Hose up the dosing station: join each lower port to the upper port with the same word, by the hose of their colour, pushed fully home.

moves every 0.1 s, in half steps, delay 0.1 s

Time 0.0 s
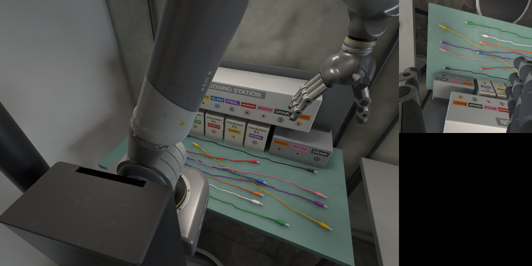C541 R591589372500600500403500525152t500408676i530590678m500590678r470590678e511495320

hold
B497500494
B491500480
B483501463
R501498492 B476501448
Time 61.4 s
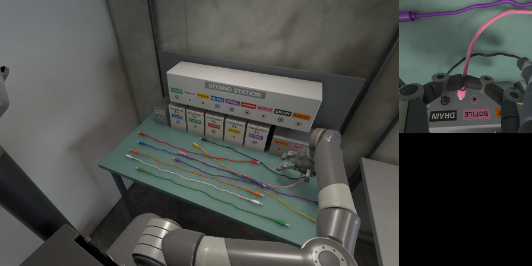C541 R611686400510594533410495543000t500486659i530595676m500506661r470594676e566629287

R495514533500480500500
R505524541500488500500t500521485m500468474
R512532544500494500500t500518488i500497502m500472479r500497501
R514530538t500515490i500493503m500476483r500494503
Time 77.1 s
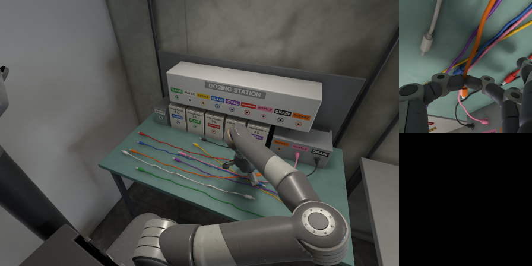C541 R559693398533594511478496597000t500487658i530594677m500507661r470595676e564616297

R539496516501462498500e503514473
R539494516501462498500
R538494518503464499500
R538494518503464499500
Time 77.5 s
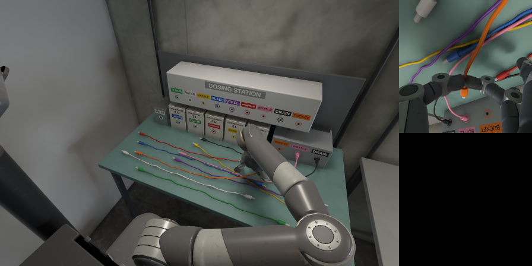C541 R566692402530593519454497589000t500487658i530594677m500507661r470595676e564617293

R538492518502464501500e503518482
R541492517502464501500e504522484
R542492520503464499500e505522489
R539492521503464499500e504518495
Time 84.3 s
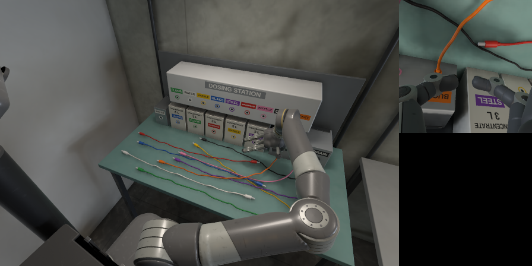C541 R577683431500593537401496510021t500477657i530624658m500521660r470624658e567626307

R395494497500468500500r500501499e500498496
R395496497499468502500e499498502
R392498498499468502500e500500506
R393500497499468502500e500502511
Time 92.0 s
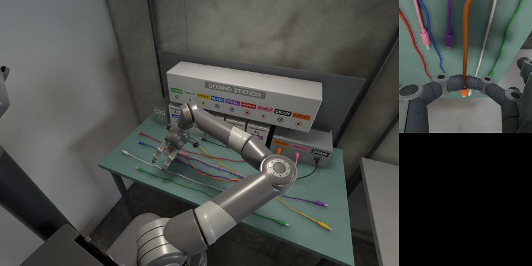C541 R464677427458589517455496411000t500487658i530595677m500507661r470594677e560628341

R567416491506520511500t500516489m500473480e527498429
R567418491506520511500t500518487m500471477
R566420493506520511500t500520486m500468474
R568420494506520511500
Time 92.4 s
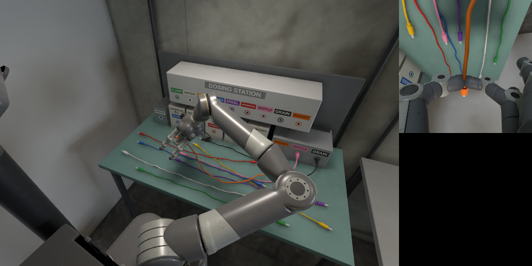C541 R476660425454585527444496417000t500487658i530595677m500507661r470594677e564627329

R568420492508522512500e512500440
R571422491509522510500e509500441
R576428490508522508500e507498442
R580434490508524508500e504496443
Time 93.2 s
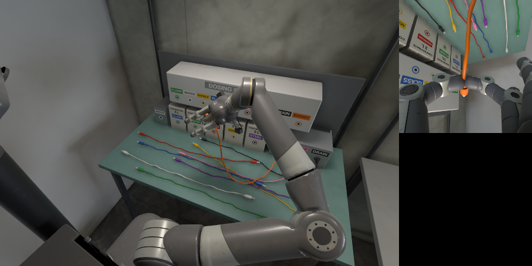C541 R513627421459573555417495445000t500488658i530595677m500507661r470594677e567625299

R600480488502530501500t500513492i500497501m500478485r500497501e496496448
R602490489502530501500t500511493m500482488e494496452
R602498489500532500500t500510494i500499500m500483489r500499500e492494456
R602504489498532499500i500501500e493494460
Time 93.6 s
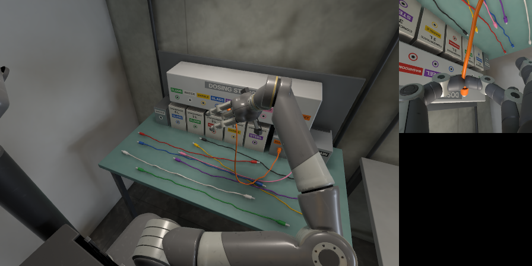C541 R536624418472572564406494465000t500487658i530592677m500507661r470592677e565624288

R602512489496530498500t500511493i500502499m500481488r500502499e492494466
R602520490496530498500t500510494m500483489e493494471
R600524490494530498500e493494475
R598530489494530498500t500512492m500480486r500501500e494494482
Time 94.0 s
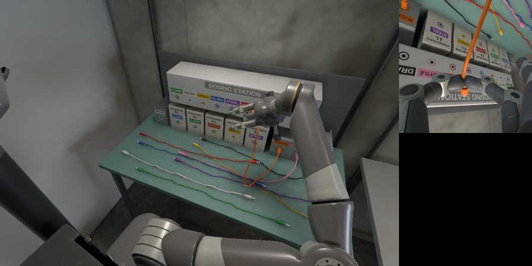C541 R559627415487573567401494488000t500487658i530594677m500507661r470593677e564623282

R597534491493530497500t500514491i500501500m500477484e495492487
R596538493492528499500t500516489m500474481r500501500e497492497
R596540493489528500500t500518488m500472478e498490504
R596542494487528501500t500520486m500469475e499484517
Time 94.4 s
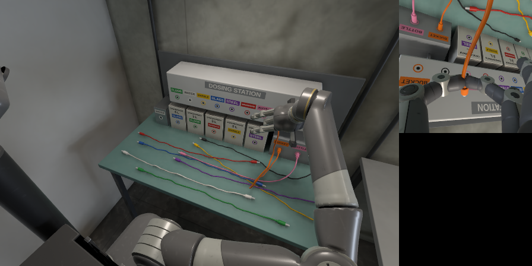C541 R582635413502577564401494510000t500487658i530595676m500507661r470595676e563622281

R589544500482526501500m500468474e500476532
R576546514477522503500e501472559
R559546529476516505500
R537538535479508504500
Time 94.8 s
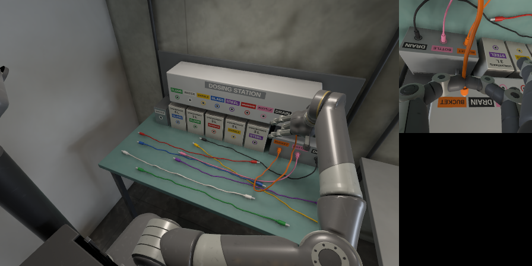C541 R601645414509586551404494528000t500488658i530595677m500507661r470595676e564617293

R518526529486502503500
R504512517494500500500
Rt500519487i500499500m500470476r500499500
Rt500516490i500496501m500474481r500496501
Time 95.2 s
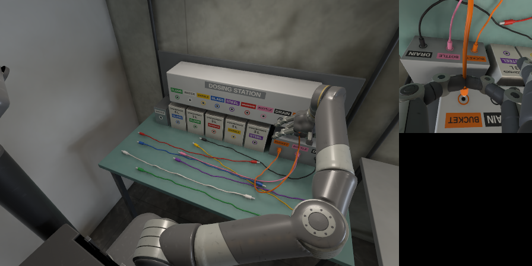C541 R605650418508590543405494530000t500488658i530595677m500507661r470595676e564615301

R499498502t500512492i500494502m500479486r500494502
Rt500510494i500496501m500483489r500496502
Ri500501500r500500501
Ri500503499r500503499
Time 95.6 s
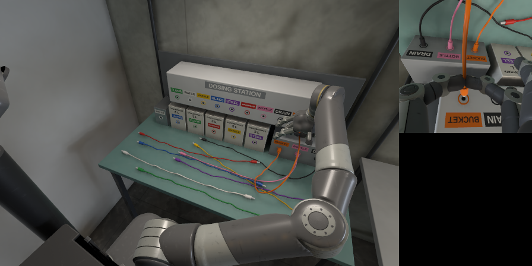C541 R605650419509590543405495531000t500487658i530589678m500507661r470590678e564615301

Ri500504499
R502496505497500501500r500503498
R507492514495500502500i500502499
R509494519
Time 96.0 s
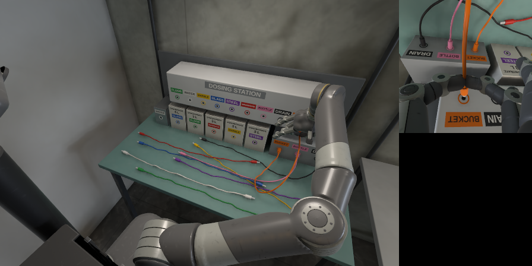C541 R605649420508591541405495531000t500487658i530594677m500507661r470593677e563613304

R506500518
R505504515
R502506516
R499504517
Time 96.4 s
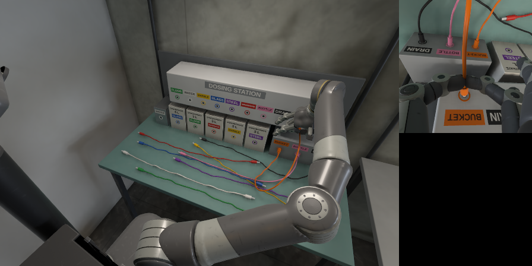C541 R606650424508591541405494531000t500487658i530594676m500507661r470594676e563613309

R494500515
R492498514t500512492m500480486
R496498514t500514491m500477484
R502500512t500516489m500474481
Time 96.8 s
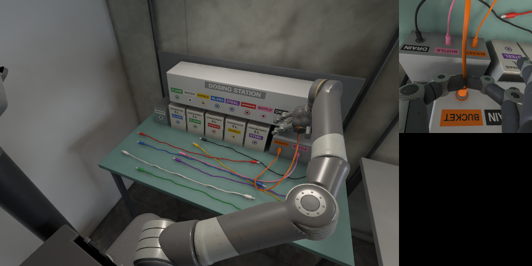C541 R606650426508591541405495531000t500487658i530594676m500507661r470594676e563613310

Rt500518488m500471478
Rt500520486m500469475
Rt500520485m500468473
hold
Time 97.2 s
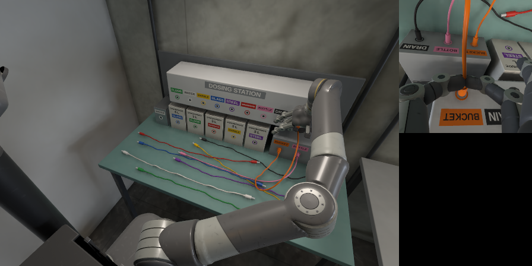C541 R606650426508591541405495531000t500488658i530594676m500507661r470594676e563613310

Rm500468474
hold
R501500509
R501502518
R503502525e500508526
R504504528t500520486
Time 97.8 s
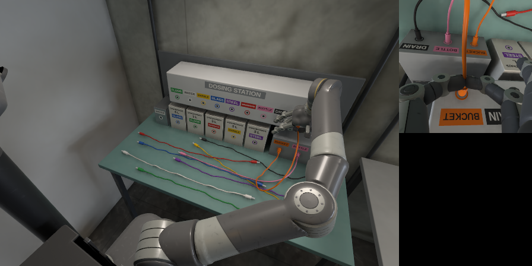C541 R606650427508591541405494531000t500488658i530594676m500507661r470594676e563614312

R504504532t500518488i500501500m500471478r500501500
R504506536t500516490i500503499m500474481r500503499
R501502535t500514492i500505498m500477485r500505498
R501504535t500512493i500506497m500480487r500506497
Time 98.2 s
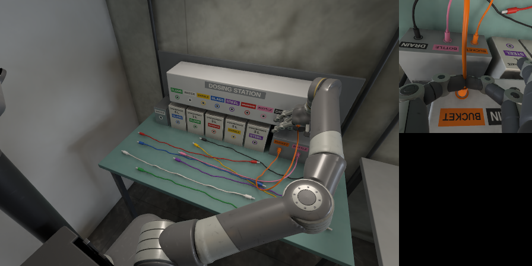C541 R607650428508591541405494532000t500488658i530596676m500507660r470596676e563614314

R499504534t500510495i500507496m500483490r500507496
Rt500508496i500508495m500487493r500508496
Rt500505498i500509495m500491496r500509495
R499502528t500504499i500509495m500493497r500509495
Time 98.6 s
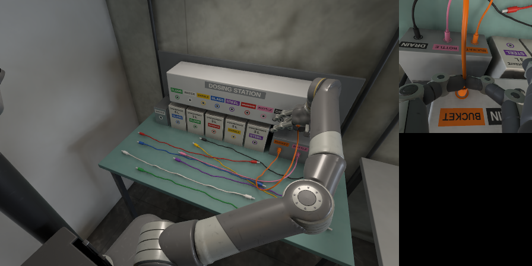C541 R607650428508591541406494532000t500487657i530604671m500507660r470605671e563614314

R499502519i500509495r500508494
R497500507498496499500i500506495r500507495
R496500498i500504497r500505496
R497500497i500503497r500504497
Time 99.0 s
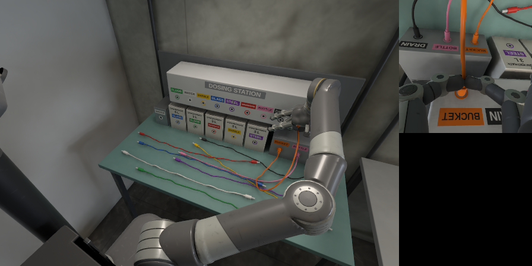C541 R606650428508591541405495531000t500486658i530614666m500507660r470613666e563614313

R500500500
R502500501t500506497i500501499m500492496
R502502501r500500501
Rt500507497i500499501m500490495r500499501
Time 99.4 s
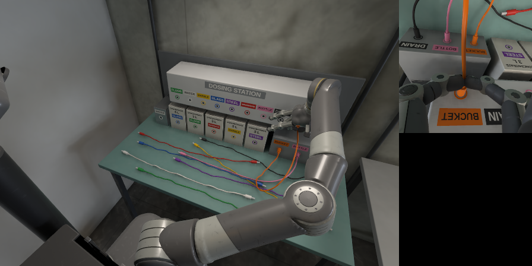C541 R606650427508591541405495530000t500486658i530617663m500507661r470617663e563613312

Rr500498502
R501500503t500504497m500493495r500499500
R502502505t500496499i500504497m500504498r500504497
R502502505t500488500i500508494m500515499r500508493
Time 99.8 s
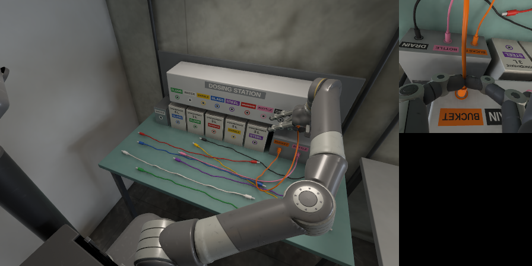C541 R606650427508591541405495530000t500486658i530616664m500508661r470615664e562613312

R500500504t500486501i500508493m500517500r500508493
R499488502t500488501m500517501r500506495
R496468498m500508500e495490507
R486456498t500497499m500502500
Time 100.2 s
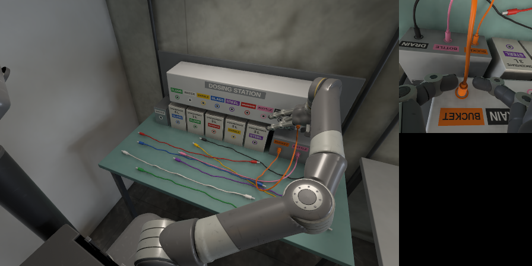C541 R606648428508591540405495530028t500474659i530623658m500525660r470625657e562612313

R472456506498498499500
R448470515499494497500
R422488526499492497500e496488500
R409506531498492499500e500498506
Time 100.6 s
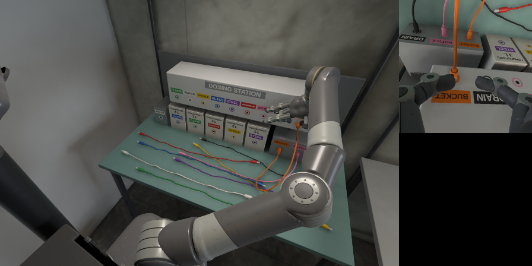C541 R600641429508591540404496528030t500472658i530624657m500526660r470625657e560608314

R405518536498492499500e501504509
R402528537500492500500e502508512
R403534535499490502500e501510518
R406538534499490502500e503516523
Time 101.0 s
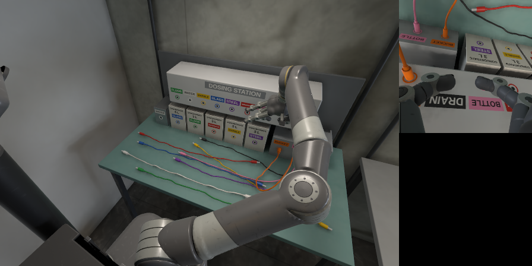C541 R576645438506592540402497522030t500472658i530624657m500526660r470625657e560609317

R407542535500490500500e503516529
R407544535500490500500e501516533
R409548536499492502500e500518537
R411550537499492502500e498520540
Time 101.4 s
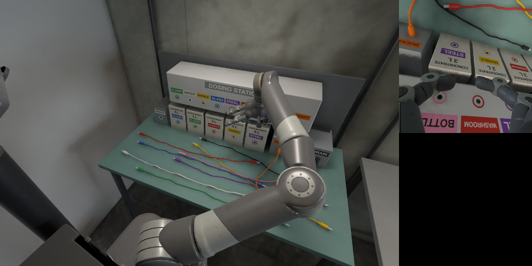C541 R556655446503592539401497515030t500472658i530624657m500526660r470625657e560612324

R414552536499490502500e497524544
R414552536499490502500e495526548
R415554538500492500500e492524551
R417556539500492500500e489524552
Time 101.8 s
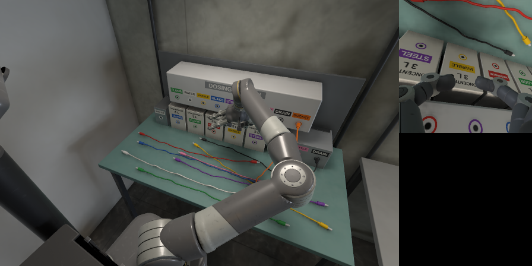C541 R536666455500592539400497509030t500472658i530624657m500526660r470625657e559617335

R417558539499490502500e488530556
R420558540499490502500e484532558
R421560543499492502500e480532559
R433564541500492500500e479536556
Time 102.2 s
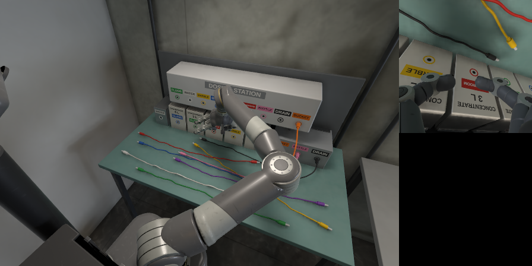C541 R518680464497593537400496502030t500472658i530624657m500526660r470625657e555624348

R447568539500492500500
R465564527
R484552513502498501500
R496532505
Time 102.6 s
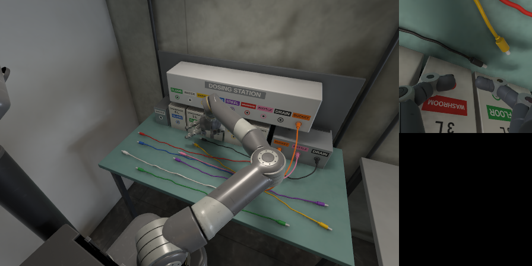C541 R508693471496593536400496498030t500472658i530624657m500526660r470625657e552629356

R500512500
hold
hold
hold
